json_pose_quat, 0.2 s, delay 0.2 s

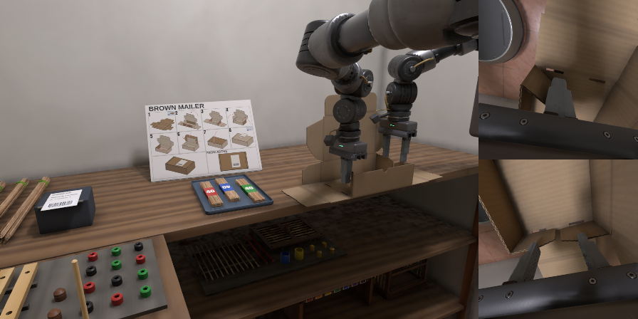R 564 -241 82, 1 0 -100, 100 -5 1, 60. L 545 -10 46, 0 0 -100, 100 -6 0, 0. Base. Camera -121 651 362, 88 -40 -26, -43 -90 -4
{"right": {"position": [0.564, -0.241, 0.082], "rotation": [0.005, 0.726, 0.688, 0.002], "gripper": 0.060}, "left": {"position": [0.545, -0.010, 0.046], "rotation": [0.002, -0.726, -0.687, 0.000], "gripper": 0.000}, "base": [0.000, 0.000, 0.000]}

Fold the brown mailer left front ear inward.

{"right": {"position": [0.563, -0.243, 0.069], "rotation": [0.001, 0.725, 0.689, -0.002], "gripper": 0.062}, "left": {"position": [0.517, -0.045, 0.046]}}
